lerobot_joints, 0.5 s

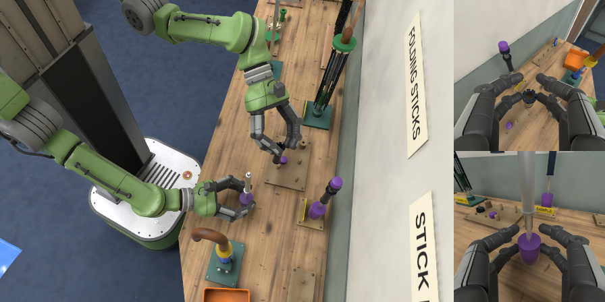R joints -4 -17 20 59 111 -38 -15, 519 -37 48, 76 58 -31, 61 -80 0, 29, tips 18 -23 147, 18 22 147, -18 23 147, -18 -23 147. L joints -7 -24 43 90 47 -74 78, 560 42 236, 63 -47 -62, -60 -80 -1, 18, tips 18 17 147, 18 -17 147, -18 -19 147, -18 20 147. Torso joints 783. Base. Camera 633 -322 832, -26 43 -87, 88 48 -2
{"right_j1.pos": -3.6, "right_j2.pos": -16.7, "right_j3.pos": 19.7, "right_j4.pos": 58.7, "right_j5.pos": 110.6, "right_j6.pos": -37.6, "right_j7.pos": -15.0, "right_grip.pos": 23, "right_thumb_x.pos": 18.4, "right_thumb_y.pos": -22.5, "right_thumb_z.pos": 146.6, "right_index_x.pos": 18.4, "right_index_y.pos": 22.4, "right_index_z.pos": 146.6, "right_middle_x.pos": -18.4, "right_middle_y.pos": 22.8, "right_middle_z.pos": 146.5, "right_ring_x.pos": -18.4, "right_ring_y.pos": -23.1, "right_ring_z.pos": 146.7, "left_j1.pos": -6.7, "left_j2.pos": -23.5, "left_j3.pos": 42.6, "left_j4.pos": 89.6, "left_j5.pos": 46.9, "left_j6.pos": -74.4, "left_j7.pos": 78.1, "left_grip.pos": 14, "left_thumb_x.pos": 18.4, "left_thumb_y.pos": 17.2, "left_thumb_z.pos": 146.5, "left_index_x.pos": 18.4, "left_index_y.pos": -17.1, "left_index_z.pos": 146.7, "left_middle_x.pos": -18.4, "left_middle_y.pos": -18.8, "left_middle_z.pos": 147.2, "left_ring_x.pos": -18.4, "left_ring_y.pos": 19.6, "left_ring_z.pos": 147.3, "t1.pos": 782.9, "forward.pos": 0.0, "left.pos": 0.0, "turn_left.pos": 0.0}

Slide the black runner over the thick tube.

{"right_j1.pos": -3.7, "right_j2.pos": -16.5, "right_j3.pos": 19.6, "right_j4.pos": 58.6, "right_j5.pos": 110.8, "right_j6.pos": -37.5, "right_j7.pos": -15.2, "right_grip.pos": 23, "right_thumb_x.pos": 18.4, "right_thumb_y.pos": -22.7, "right_thumb_z.pos": 146.6, "right_index_x.pos": 18.4, "right_index_y.pos": 22.7, "right_index_z.pos": 146.7, "right_middle_x.pos": -18.4, "right_middle_y.pos": 13.7, "right_middle_z.pos": 143.5, "right_ring_x.pos": -18.4, "right_ring_y.pos": -13.2, "right_ring_z.pos": 144.5, "left_j1.pos": -12.8, "left_j2.pos": -23.1, "left_j3.pos": 51.0, "left_j4.pos": 90.7, "left_j5.pos": 55.2, "left_j6.pos": -89.5, "left_j7.pos": 83.1, "left_grip.pos": 14, "left_thumb_x.pos": 18.4, "left_thumb_y.pos": 17.3, "left_thumb_z.pos": 146.6, "left_index_x.pos": 18.4, "left_index_y.pos": -17.4, "left_index_z.pos": 146.8, "left_middle_x.pos": -18.4, "left_middle_y.pos": -12.9, "left_middle_z.pos": 145.2, "left_ring_x.pos": -18.4, "left_ring_y.pos": 13.6, "left_ring_z.pos": 145.3, "t1.pos": 782.7, "forward.pos": 0.0, "left.pos": 0.0, "turn_left.pos": 0.0}
